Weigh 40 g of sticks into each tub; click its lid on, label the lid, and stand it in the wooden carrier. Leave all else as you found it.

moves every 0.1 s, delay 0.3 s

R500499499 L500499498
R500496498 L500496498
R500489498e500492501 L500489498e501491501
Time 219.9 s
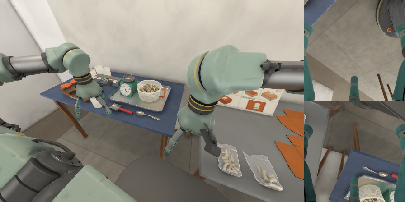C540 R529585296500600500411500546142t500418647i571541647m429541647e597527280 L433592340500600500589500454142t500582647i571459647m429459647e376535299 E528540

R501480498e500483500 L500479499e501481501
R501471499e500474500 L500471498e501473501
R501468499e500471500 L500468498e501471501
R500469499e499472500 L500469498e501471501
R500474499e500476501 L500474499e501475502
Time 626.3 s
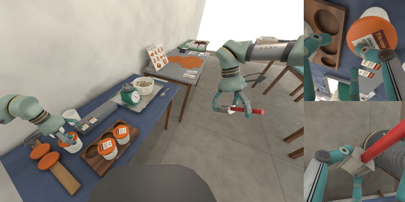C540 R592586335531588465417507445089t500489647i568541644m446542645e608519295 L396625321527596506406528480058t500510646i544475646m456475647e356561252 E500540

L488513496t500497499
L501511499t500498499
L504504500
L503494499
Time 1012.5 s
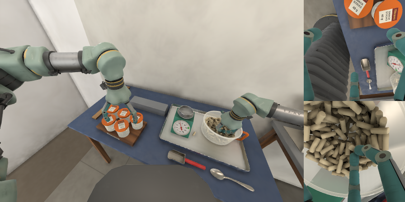C540 R601633337507599516464517408074t500383622i508504647m492504647e637560272 L467590328500600500509500600119t500568647i559467647m441466647e400531307 E500540

Ri508505500m492505500
hold
Ri508506500m492505500
Ri506504500m494504500
Rm496502500
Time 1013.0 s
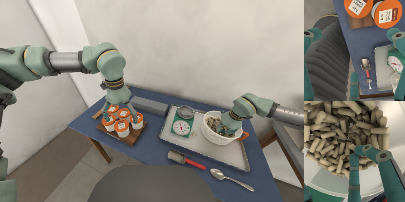C540 R601633337507599516464517408078t500383622i510506647m490506647e637560271 L468590328500600500509500600119t500568647i559467647m441466647e400531307 E500540

hold
hold
hold
hold
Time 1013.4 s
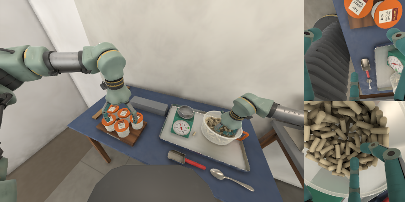C540 R601633337507599516464517408089t500383622i518510647m483510647e637560271 L468590328500600500509500600119t500568647i559467647m441466647e400531307 E500540

R499480499
R498461499500500501500
R492447497499501502500
R483449493497503504500
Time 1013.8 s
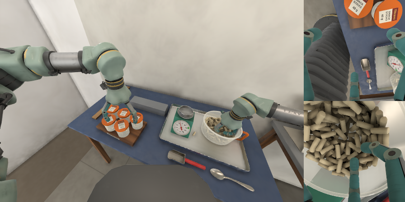C540 R601633337507599516464517408090t500383622i518511647m482510647e637560271 L468590328500600500509500600119t500568647i559467647m441466647e400531307 E500540

R468461489493506509500
R455474486489508514500
R447486484486510517500
R444491483485510517500
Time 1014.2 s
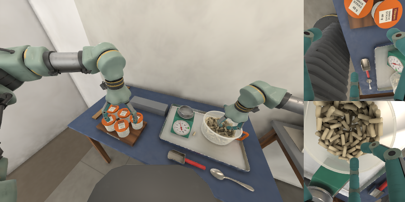C540 R598617336504599514462515409090t500383622i518511647m482510647e637555271 L467590328500600500509500600119t500568647i559467647m441466647e400531307 E500540

R443493482485511517500
R443494481485511518500e489506520
R443494481486511518500
R444494482486510518500
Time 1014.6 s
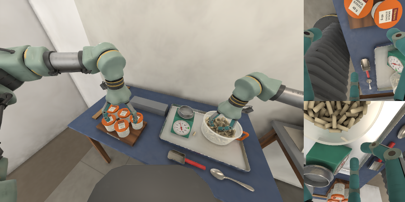C540 R580612331487599499451492413090t500383622i518511647m482510647e634554276 L468590328500600500509500600119t500568647i559467647m441466647e400531307 E500540

R444494482486510518500
R447498483487510517500
R461511488491507512500
R477527495
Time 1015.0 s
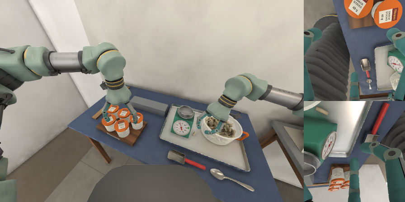C540 R561611324466593486445468423090t500383622i518511647m482510647e631556282 L468590328500600500509500600119t500568647i559467647m441466647e400531307 E500540

R490539500
R495543503
R496544503500500500500
R496542503
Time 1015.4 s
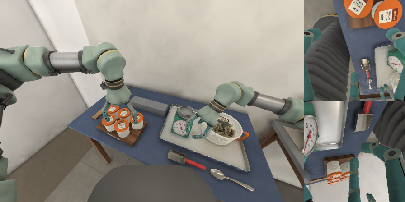C540 R548615321453586479444453432090t500383622i518511647m482510647e629563286 L468590328500600500509500600119t500568647i559467647m441466647e400531307 E500540

R496535503
R497527502e494511506
R497521502e494508506
R498518501
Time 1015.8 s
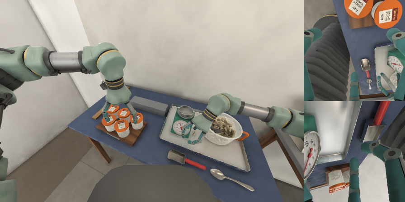C540 R546631322453585479444452432090t500383622i518511647m482510647e627570288 L468590328500600500509500600119t500568647i559467647m441466647e400531307 E500540

R500512499
R503506497
R505500494
R506498493
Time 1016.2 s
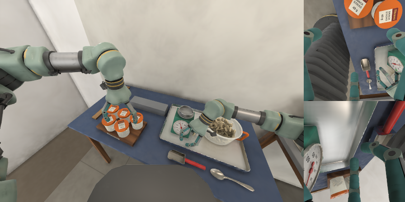C540 R546639323453586479444452432090t500383622i518511647m482510647e625573289 L468590328500600500509500600119t500568647i559467647m441466647e400531307 E500540

R506498492
R506499493
R506499492
R505499492
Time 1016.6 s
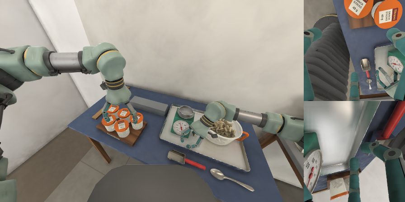C540 R547640321453586479444453432090t500383622i518511647m482510647e626574288 L468590328500600500509500600119t500568647i559467647m441466647e400531307 E500540

R499498491
R494498490
R495498491
R500499493
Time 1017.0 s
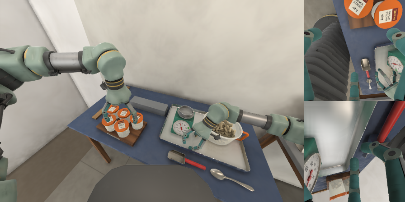C540 R549640319453586479444453432090t500383622i518511647m482510647e628574285 L468590328500600500509500600119t500568647i559467647m441466647e400531307 E500540

R505499495
R506499495
R505498496
R502497497
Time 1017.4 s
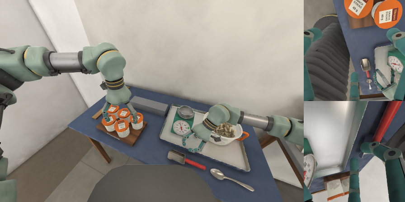C540 R549640317453586479444453432090t500383622i518511647m482510647e629574284 L468590328500600500509500600119t500568647i559467647m441466647e400531307 E500540

R500490500
R498483502
R497477503
R497476503500499499500
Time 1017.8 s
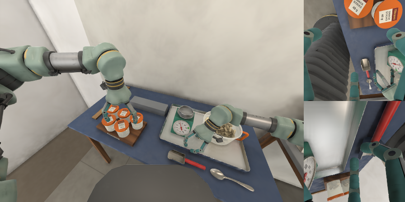C540 R550639316453586479444453432090t500383622i518511647m482510647e630573282 L468590328500600500509500600119t500568647i559467647m441466647e400531307 E500540

R500482503504495495500
R505490502507489489500
R509496502510485485500
R511498503510483483500
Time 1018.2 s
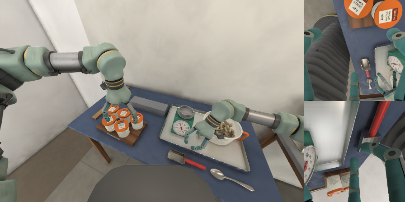C540 R550633317453586479444453432090t500383622i518511647m482510647e630571283 L468590328500600500509500600119t500568647i559467647m441466647e400531307 E500540

R513499504510483482500
R514500505511484482500
R517503511514486484500
R519506519517487486500
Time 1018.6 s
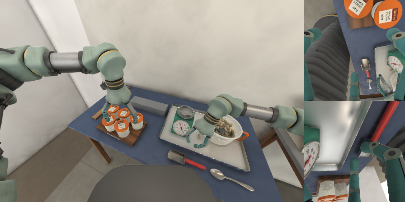C540 R554631318471594483451470419090t500383622i518511647m482510647e628566287 L468590328500600500509500600119t500568647i559467647m441466647e400531307 E500540

R521509525520488487500
R521511527521489488500e499494502
R521512527521489488500e500497501
R520511525520490489500
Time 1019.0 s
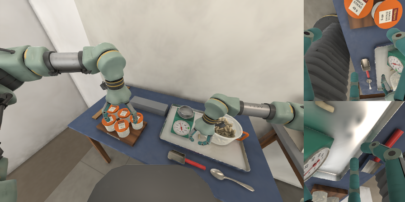C540 R560633323491600496462493408090t500383622i518511647m482510647e625562291 L468590328500600500509500600119t500568647i559467647m441466647e400531307 E500540

R514507518514493492500
hold
hold
hold
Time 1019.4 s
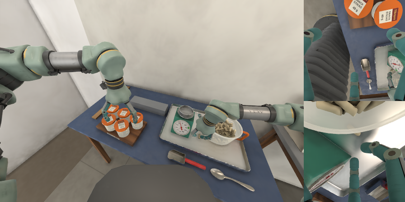C540 R568637333504598519475520405090t500383622i518511647m482510647e625560290 L468590328500600500509500600119t500568647i559467647m441466647e400531307 E500540

hold
R503504498505498497500
R507509497510496495500
R510513497512495494500
R509514499510496495500
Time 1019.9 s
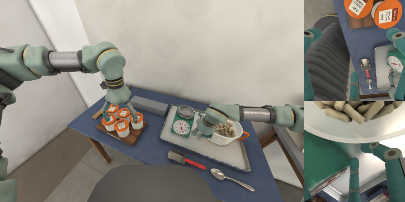C540 R569637335506597523477524406090t500383622i518511647m482510647e626561290 L468590328500600500509500600119t500568647i559467647m441466647e400531307 E500540

R507512502
R505512503
R503509505501500499500
R501507504
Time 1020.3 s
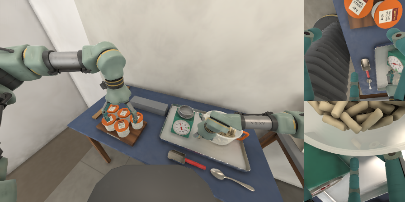C540 R572642335510593535483536408090t500383622i518511647m482510647e627563288 L468590328500600500509500600119t500568647i559467647m441466647e400531307 E500540

R500504502
hold
hold
hold
